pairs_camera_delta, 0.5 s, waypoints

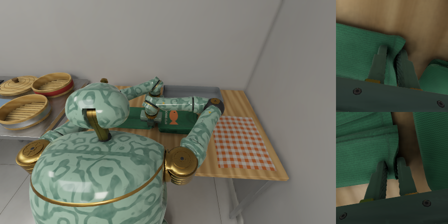R -100 78 923, -10 55 83, 99 11 5, 17. L -95 -12 1023, -12 67 73, 99 13 5, 17. Base. Camera 700, 1 -74 -68

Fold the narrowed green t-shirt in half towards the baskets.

R: position x=-9 y=+1 z=+2 rotation rx=-0.3 ry=+0.2 rz=-0.2 grip=-11 | L: position x=-8 y=+0 z=+1 rotation rx=-0.2 ry=-0.2 rz=+0.3 grip=-11 | base forward=+0 left=+0 turn_left=+0.0
